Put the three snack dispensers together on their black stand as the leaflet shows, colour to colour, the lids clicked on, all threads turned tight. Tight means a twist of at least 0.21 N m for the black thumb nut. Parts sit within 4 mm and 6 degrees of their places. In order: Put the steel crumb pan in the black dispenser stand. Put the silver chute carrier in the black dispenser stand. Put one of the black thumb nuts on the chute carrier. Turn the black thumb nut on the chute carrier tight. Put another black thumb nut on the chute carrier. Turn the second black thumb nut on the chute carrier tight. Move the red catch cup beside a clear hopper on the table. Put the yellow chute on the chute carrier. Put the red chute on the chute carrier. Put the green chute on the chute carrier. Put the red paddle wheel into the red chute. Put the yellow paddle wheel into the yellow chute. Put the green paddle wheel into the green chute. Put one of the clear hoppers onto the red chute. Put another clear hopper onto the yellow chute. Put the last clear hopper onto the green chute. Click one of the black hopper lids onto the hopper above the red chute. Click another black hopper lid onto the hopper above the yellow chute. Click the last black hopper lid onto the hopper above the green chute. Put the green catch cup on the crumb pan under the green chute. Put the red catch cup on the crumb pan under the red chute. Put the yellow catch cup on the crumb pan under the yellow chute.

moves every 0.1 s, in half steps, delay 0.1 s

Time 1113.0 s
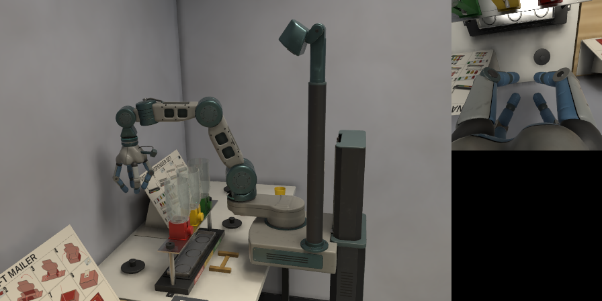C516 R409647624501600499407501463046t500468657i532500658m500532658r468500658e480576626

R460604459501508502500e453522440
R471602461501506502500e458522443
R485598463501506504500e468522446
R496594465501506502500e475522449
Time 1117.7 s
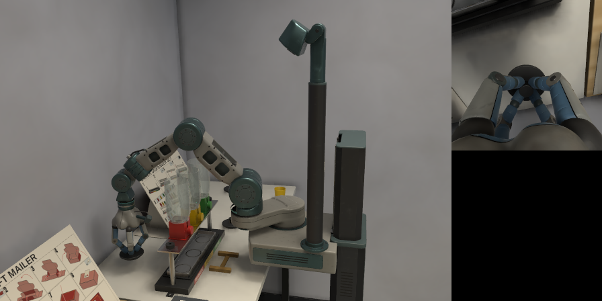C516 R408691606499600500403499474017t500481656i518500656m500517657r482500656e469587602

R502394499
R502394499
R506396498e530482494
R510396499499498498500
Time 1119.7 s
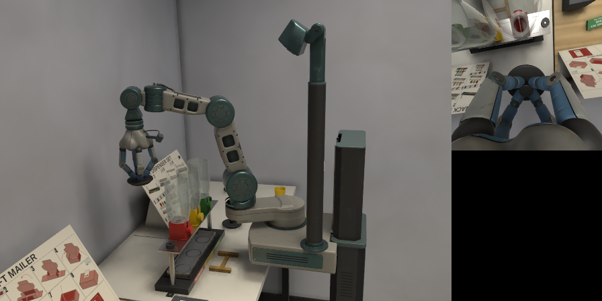C516 R425619601500600500406500465017t500481656i518500656m500517657r482500656e494571611

R586450473500486500500
R592468471499484498500
R591488474499486498500
R575508479499488498500
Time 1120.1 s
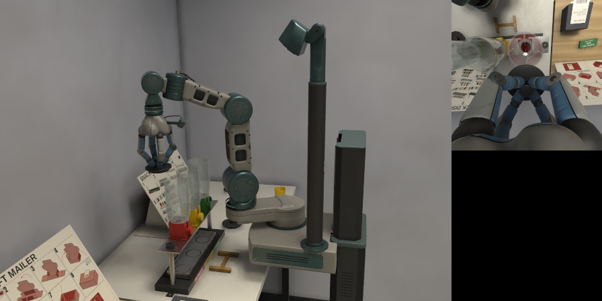C516 R443609596499600500410499456017t500481656i518500656m500517657r482500656e509570612

R554522485499492498500
R528530490499496498500
R511528496
R504516499
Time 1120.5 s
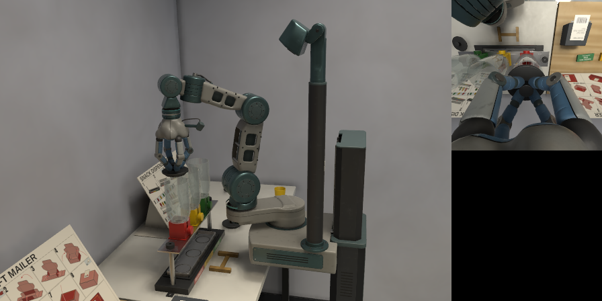C516 R455612593499600499413499450017t500481656i518500656m500517657r482500656e521571614

hold
hold
hold
R497504499502500499500
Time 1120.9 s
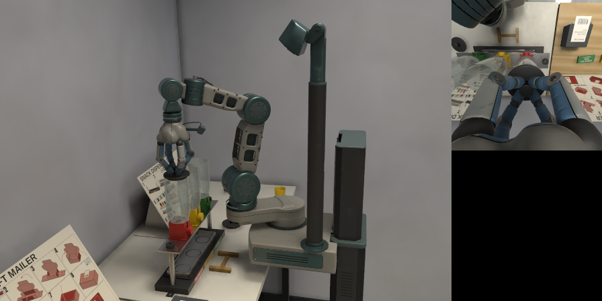C516 R456615593500600499413499450017t500481656i518500656m500517657r482500656e521571614

R497508497
R497510497
R498512501
R501512502
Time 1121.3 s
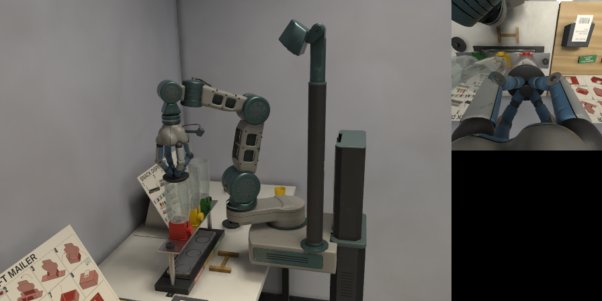C516 R455617592500600500413500450017t500481656i518500656m500517657r482500656e521571614

R500510500
R500508500
R500508500
R500510500
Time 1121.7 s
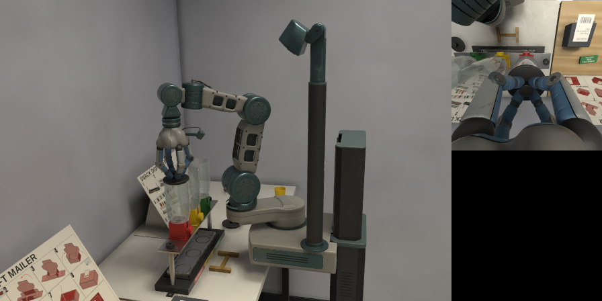C516 R455619592500600500413500450017t500481656i518500656m500517657r482500656e522571614

R500512500
R500514500
R500518500
R500522500
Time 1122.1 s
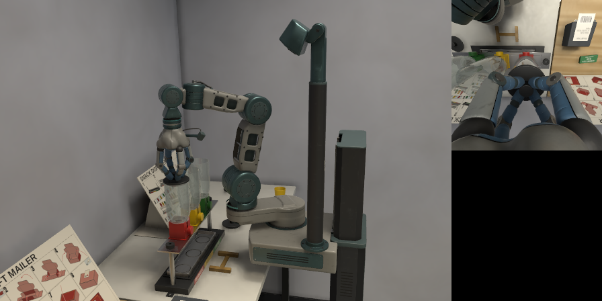C516 R455620592499600500413499450017t500481656i518500656m500516657r482500656e522571614

R500524500
R500526500
R500528500
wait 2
R498522501
R500514500
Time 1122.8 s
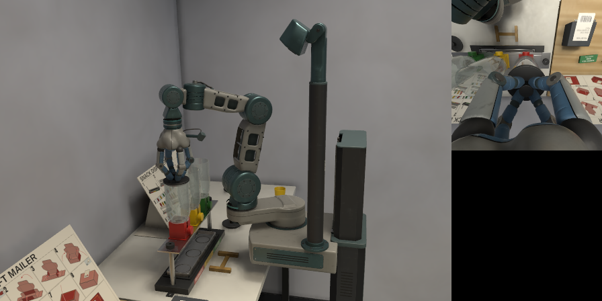C516 R455620592498600500413498450017t500481656i518500656m500516657r482500656e522571614

R500508500
R500502500
R500496500
R501490502
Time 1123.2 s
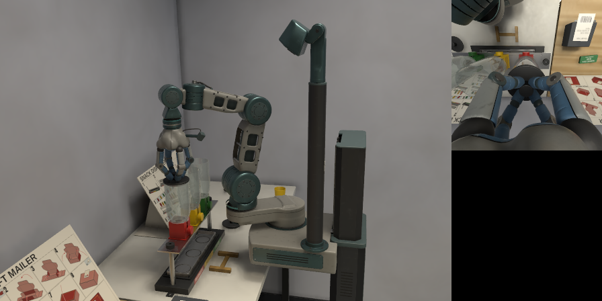C516 R455620592499600500413499450017t500481656i518500656m500516657r482500656e522571614

R501486502
R500488500
hold
hold
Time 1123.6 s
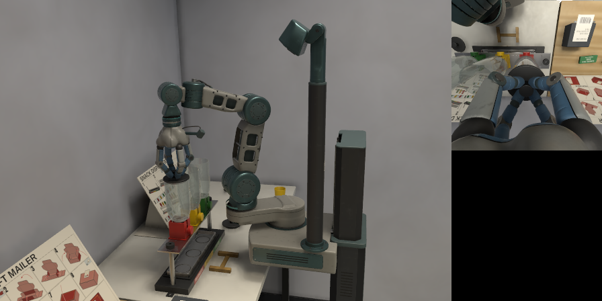C516 R455617592500600500413500450017t500481656i518500656m500516657r482500656e521571614

hold
R501504502
R501510502
R501510502
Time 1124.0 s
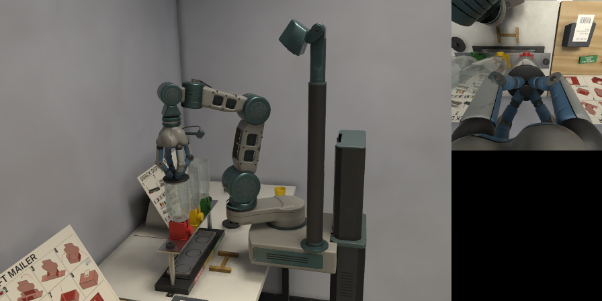C516 R455618592500600500413500450017t500481656i518500656m500516657r482500656e521571614

hold
R502502499
hold
hold
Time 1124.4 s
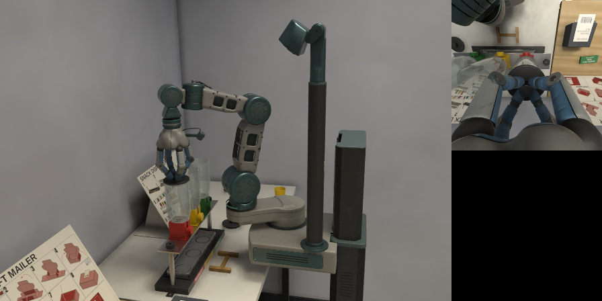C516 R455619592500600500413500450017t500481656i518500656m500516657r482500656e522571614

hold
Rt500509496i486500493m500485492r514500493
Rt500501500i501500500m500500501r501500500
Rt500498500i502500500m500502500r498500500
Rt500496500i504500500m500504500r496500500
Rt500489500i511500500m500514500r489500500
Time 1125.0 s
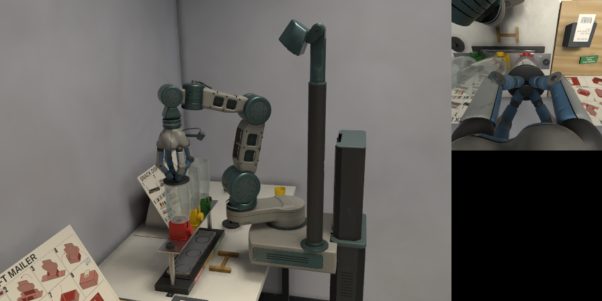C516 R455619592500600500413500450020t500479657i520500657m500518657r480500657e522571614

Rt500486500i514500500m500517500r486500500
Rt500491500i511500500m500513500
Rt500498500i505500500m500505500r495500500
hold
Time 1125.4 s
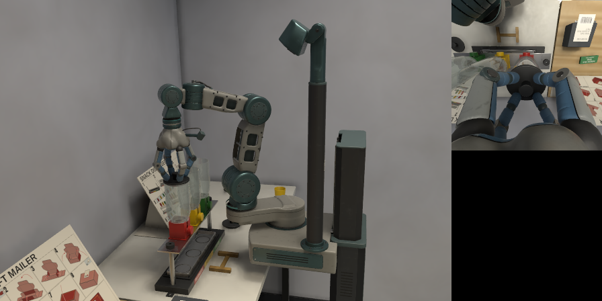C516 R455619592500600500413500450048t500466657i533500657m500534657r467500657e522571614

Rt500501501i499500501
hold
R500498500m500499500
R500496500
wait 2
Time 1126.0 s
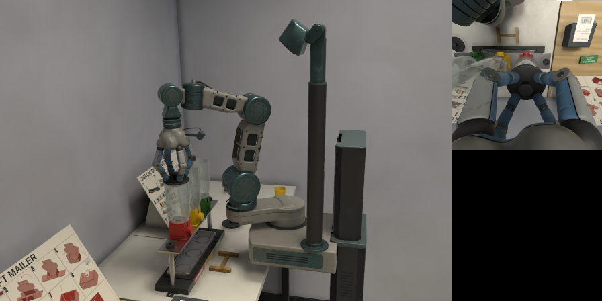C516 R455619592500600500413500450046t500467658i532500658m500533657r467500657e522571614

hold
R500494500
R500486500
R500476500
R500468500
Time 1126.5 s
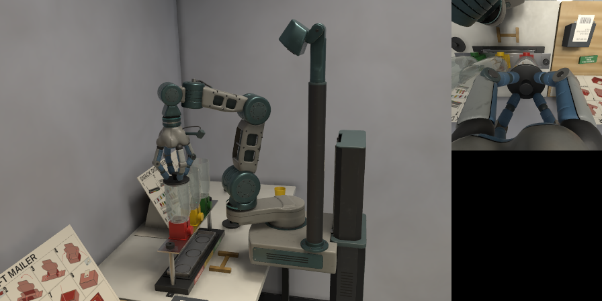C516 R455617592500600500413500450046t500467658i532500658m500533657r467500657e522571614

R500454500
R500442500
R500438500
R498442501
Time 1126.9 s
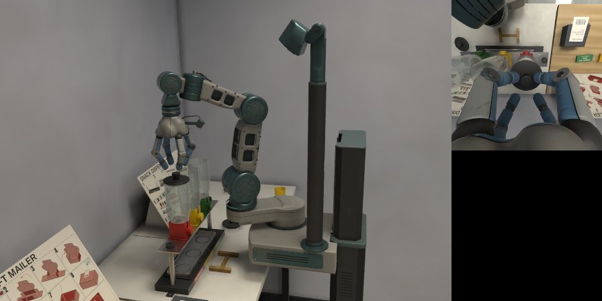C516 R455606592500600500413500450046t500467658i532500658m500532657r467500657e517570612

R498460501
R500480500
R498488501
R494490502e472500534
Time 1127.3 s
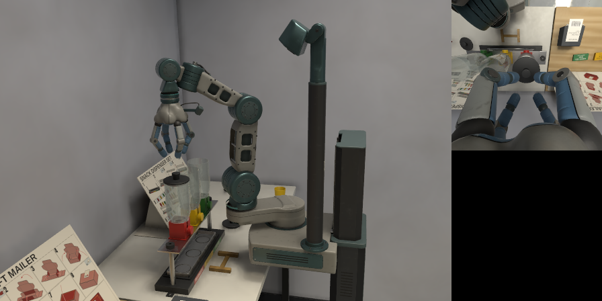C516 R455599592500600500413500450046t500467658i532500658m500532657r467500657e514570612

R494490502e462500567
R502494506e472498563
R507496502e489498534
hold
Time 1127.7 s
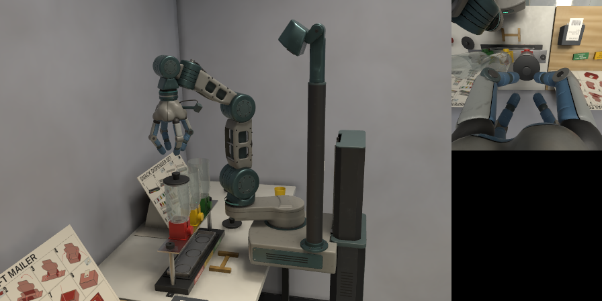C516 R454597593500600501413500450046t500467658i532500658m500532657r467500657e509570621

hold
hold
hold
hold
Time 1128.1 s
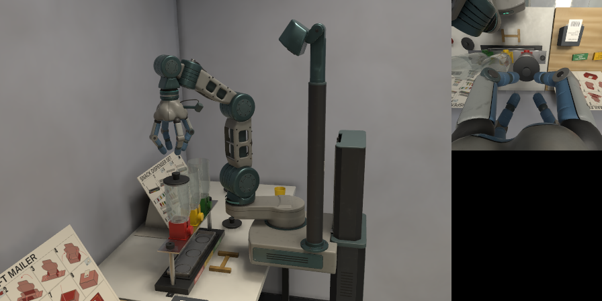C516 R455596593500600500413500450046t500467658i532500658m500532657r467500657e508570622

R499500503
R497502516500502500500
R494506532500506500500
R493508551500510500500e506500530
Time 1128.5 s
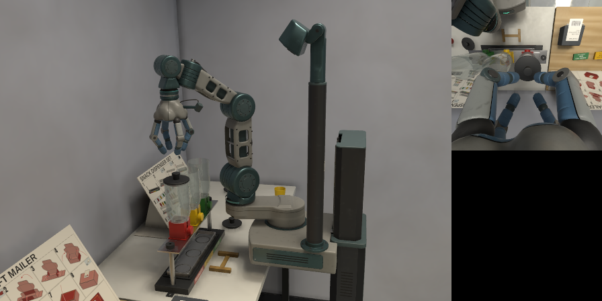C516 R454597596500600500412500452046t500467658i532500658m500532657r467500657e509570624

R493510568500512500500e510500541
R492512586500516500500e517500547
R497514599500520500500e525500551
R504518611500522500500e532500554
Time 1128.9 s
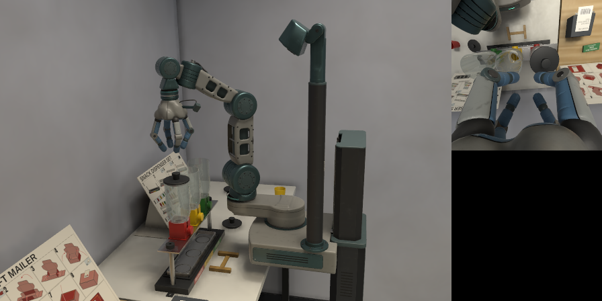C516 R453599610500600500408500461046t500467658i532500658m500532657r467500657e511570631

R514520622500522500500e541502555
R525520629500524500500e549502555
R535522632500526500500e557502554
R547524632500528500500e564500549
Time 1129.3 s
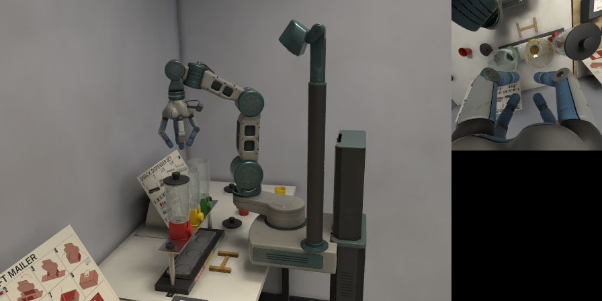C516 R458605641500600499402500480046t500467658i532500658m500532657r467500657e522570646

R558524628503528501500e569502543
R568524620503528501500e572502536
R578524610500526500500e573502527
R582522598500526500500e572502517
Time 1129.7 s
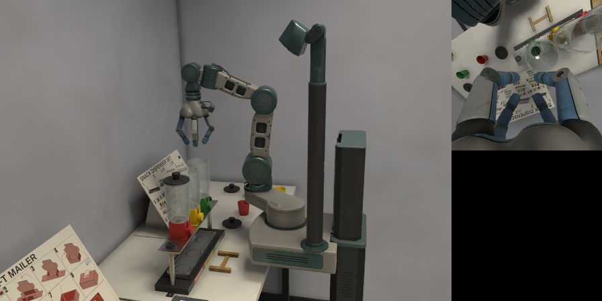C516 R469610664500600500400500498046t500467658i532500658m500532657r467500657e534570652

R582520587502524499500e567502510
R579520574502522499500e563502505
R575520560502520499500e557502499
R568516548502518499500e549502495
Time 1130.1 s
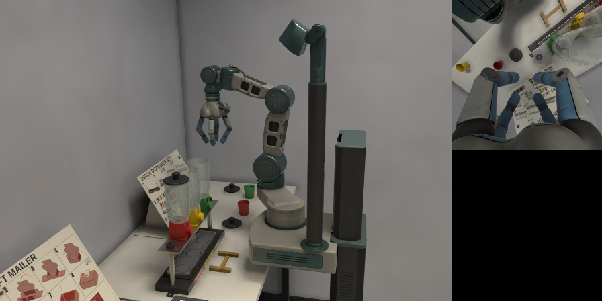C516 R487614682500600500401500515046t500467658i532500658m500532657r467500657e549571655

R558512537500514500500e540500494
R545510526500510500500e530500496
R531508516500508500500
R515504507
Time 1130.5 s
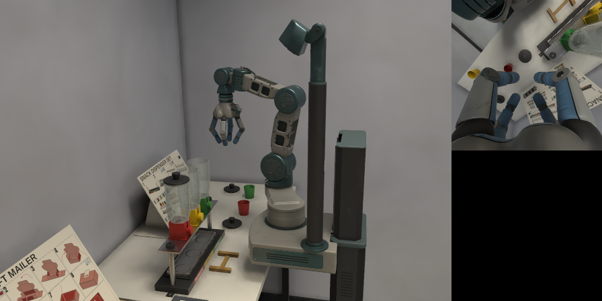C516 R499617689500600500403500525046t500467658i532500658m500532657r467500657e558571654

hold
R500500500
hold
hold
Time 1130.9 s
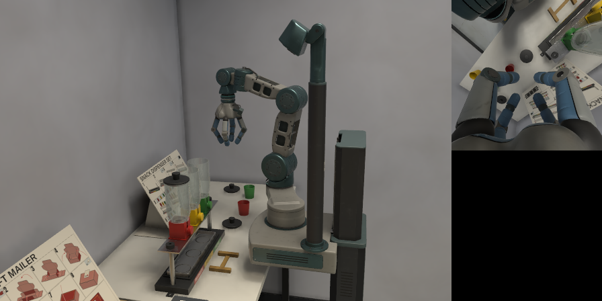C516 R500617690499600500403500526046t500467658i532500658m500532657r467500657e559571654

R500518500
R500540500
R500556500
R500566500e512498504
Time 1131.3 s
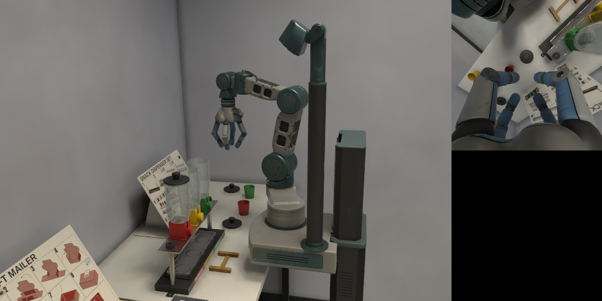C516 R500623690500600500403500526046t500467658i532500658m500532657r467500657e560571653

R500572500e513498506
R502572499500500500500
R500572500
R498572501
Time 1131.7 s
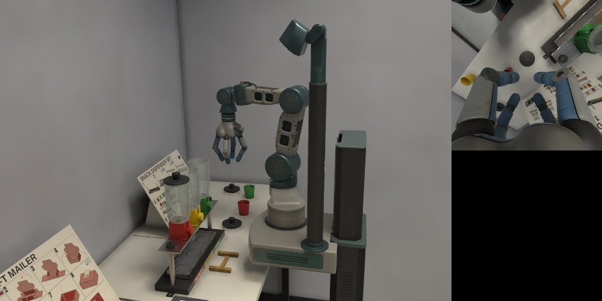C516 R500639690500600500403500526046t500467658i532500658m500532657r467500657e562571654

R502572499
R502572499
R500572500
R500572500
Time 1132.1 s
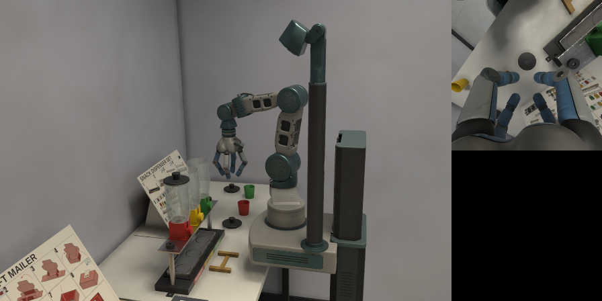C516 R500655690500600500403500526046t500467658i532500658m500532657r467500657e560571655

R500572500
R500572500
R500572500
R500572500e468500529
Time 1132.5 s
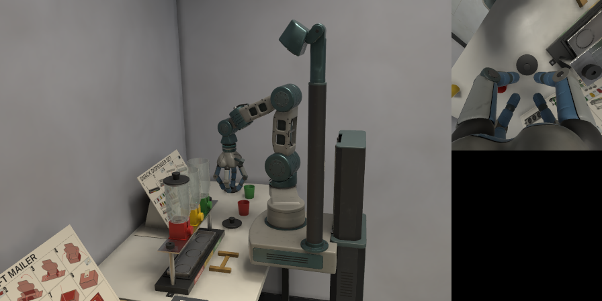C516 R500673690500600500403500526046t500467658i532500658m500532657r467500657e553570659

R500572500e468504535
R503572501e463508532
R500570500e461512529
R499566498e463518526
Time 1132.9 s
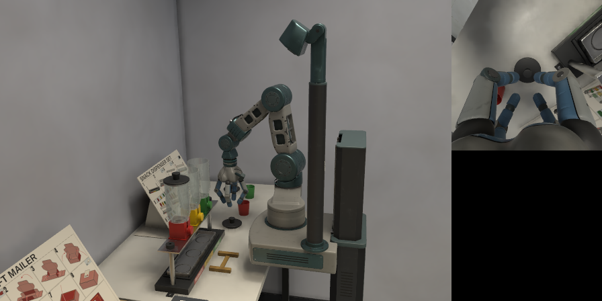C516 R500687690501600500403501526046t500467658i532500658m500532657r467500657e546571665

R500552500e469518520
R500538500e478514514
R500520500
hold
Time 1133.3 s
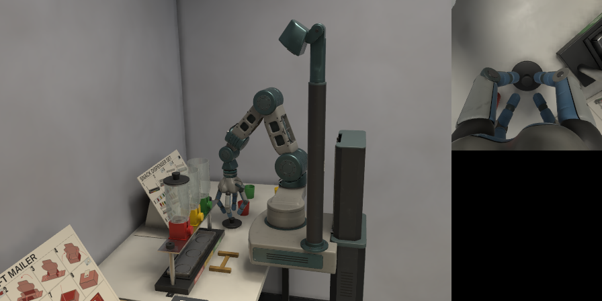C516 R500697690500600500403501526046t500467658i532500658m500532657r467500657e539575670

hold
hold
R496512501
R496524501500502500500
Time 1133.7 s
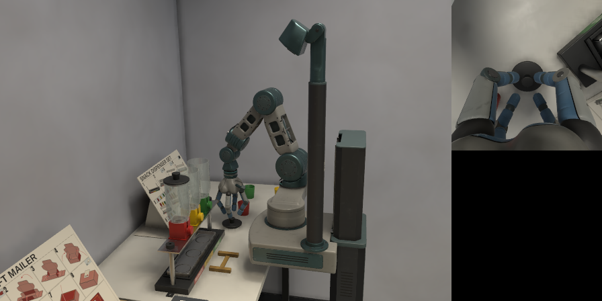C516 R500697690500600500403500526046t500467658i532500658m500532657r467500657e539575670

R496532499
R499532498
R500528500
R501522502
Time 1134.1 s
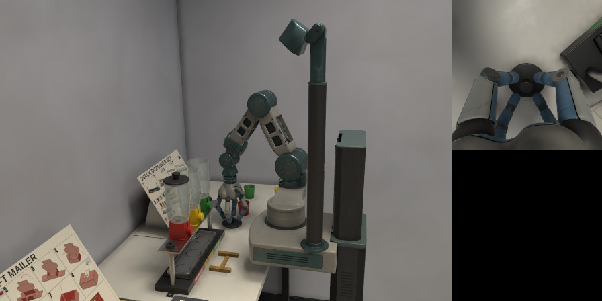C516 R499704690500600500404500527046t500467658i532500658m500532657r467500657e533577673

R500512500
hold
hold
hold
Rt500505500i494500500m500496501r504500501
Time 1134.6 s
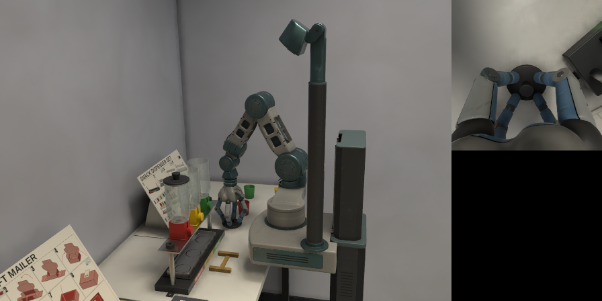C516 R499706690500600500404500527046t500467658i532500658m500532657r467500657e531579674

Rm500496501
Rt500505500i494500500m500495500r504500500
Rt500505500i494500500m500494500r506500500
Rt500505500i494500500m500494500r506500500
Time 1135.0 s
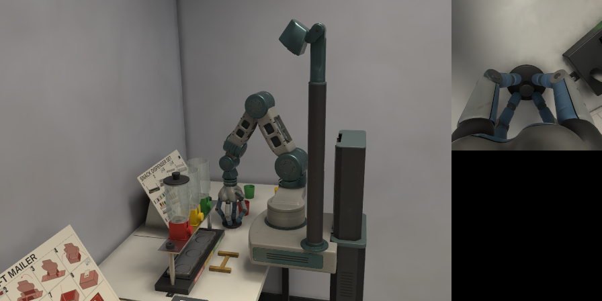C516 R499706690500600500404500527037t500473658i526500658m500528658r471500658e531579674

Rt500505500i494500500m500494500r505500500
Rt500506500i494500500m500494500r505500500
Rt500505500i494500500m500494500r506500500
Rt500506500i494500500m500494500
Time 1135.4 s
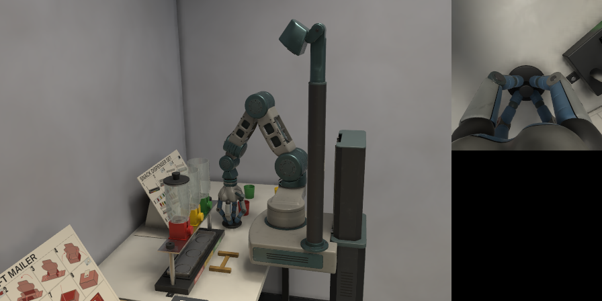C516 R499706690500600500404500527023t500479658i519500658m500521658r477500658e531579674

Rt500504498i493500497m500494497r506500497
Rt500511494i483500490m500483490r517500491
Rt500518489i473500482m500473483r527500484
R500496500t500519488i471500481m500471481r529500482
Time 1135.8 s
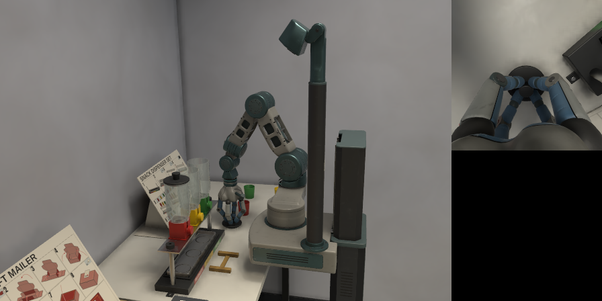C516 R499706690500600500404500527019t500481657i517500657m500519657r479500657e531579674

R500488500t500518490m500472483
R500472500i473500483
R500456500
R500436500
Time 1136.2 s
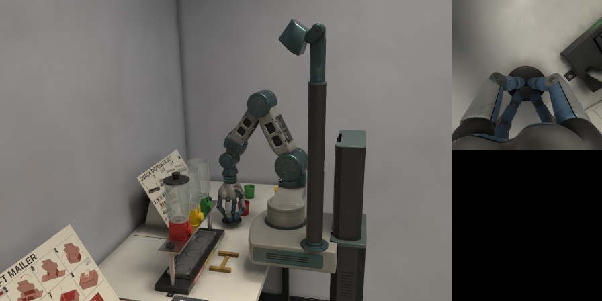C516 R499702690500600500404500527017t500482656i516500657m500518657r480500657e533577673

R500416500
R500400500
R500392500
R498390501
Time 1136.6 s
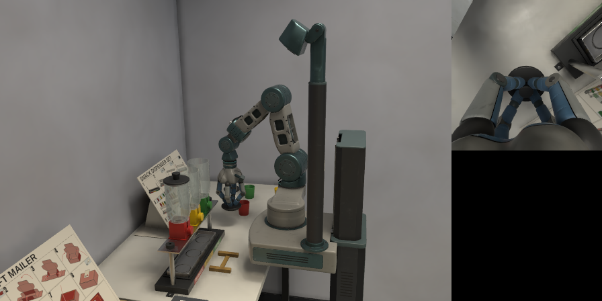C516 R499683690500600500404499527017t500482656i516500657m500518657r480500657e546572666

R498390501
R497390499
R494388496500498500500
R488390491500496500500
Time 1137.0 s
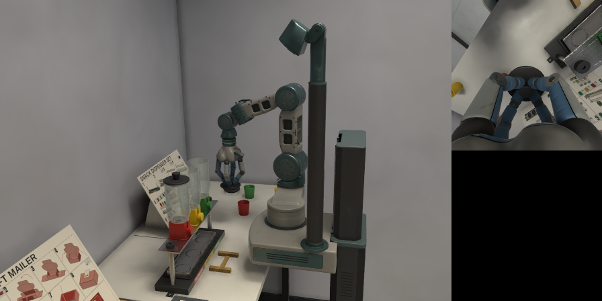C516 R499659690499600500404499526017t500482656i516500657m500518657r480500657e559570659

R483392487499494498500
R474394480499492498500
R464398470499488498500
R457404462499484498500
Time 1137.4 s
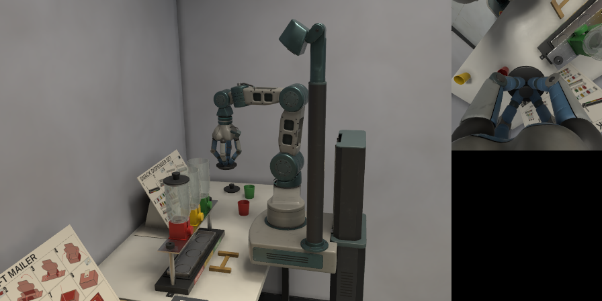C516 R495636686499600501402499522017t500482656i516500657m500518657r480500657e562570657

R448412455499482498500
R444420446499480498500
R442428438500476500500
R440438428500474500500
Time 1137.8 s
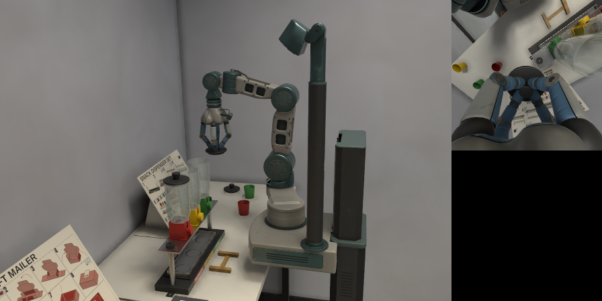C516 R483616674499600501400499505017t500482656i516500657m500518657r480500657e551570659

R439448418500472500500
R442458410499470498500
R447468404497470499500
R451480399498470501500
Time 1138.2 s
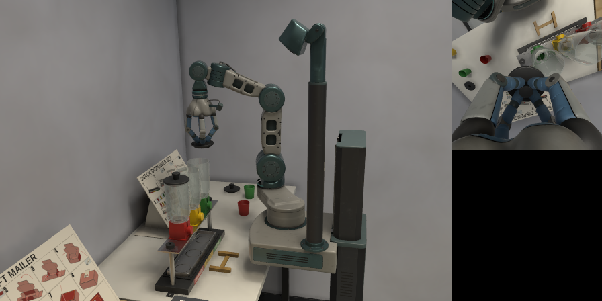C516 R471606656500600500401500484017t500482656i516500657m500518657r480500657e537570658

R458490394500468500500
R468498393500468500500
R474510392498470501500
R482520402498472501500
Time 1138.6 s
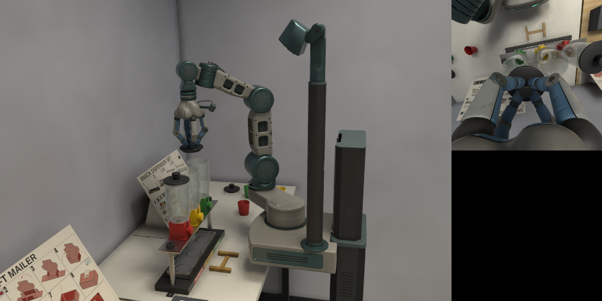C516 R464606633500600501407500462017t500482656i516500657m500518657r480500657e526570654

R487530417498478501500
R494536441498484501500
R497538467498492501500
R500528487t500517491m499472482
